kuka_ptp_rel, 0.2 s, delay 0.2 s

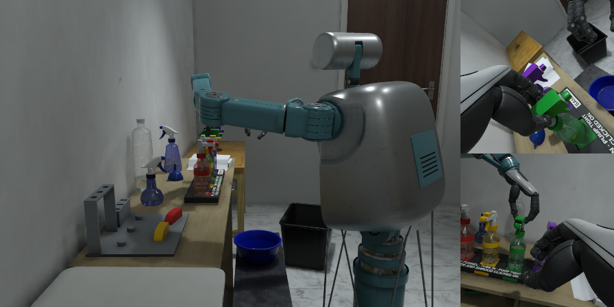R joints 68 32 -41 105 73 -55 26, 578 -28 950, -4 64 -77, 81 47 35, 32, tips 15 24 124, 21 70 125, 4 71 125. L joints 111 33 -81 71 97 -66 -11, 669 141 976, 2 -1 -100, -65 76 -2, 19, tips 15 -29 124, 23 -63 125, 7 -63 125. Torso joints 172. Base. Camera -522 1212 1225, 69 -69 -21, -71 -71 -2

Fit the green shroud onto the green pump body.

R: PTP_REL {A1 -0.01, A2 -0.03, A3 -0.02, A4 -0.09, A5 0.02, A6 0.02, A7 -0.07}
L: PTP_REL {A1 -0.04, A2 -0.05, A3 0.00, A4 -0.12, A5 0.01, A6 0.01, A7 -0.08}
L: GRIP(4.2)
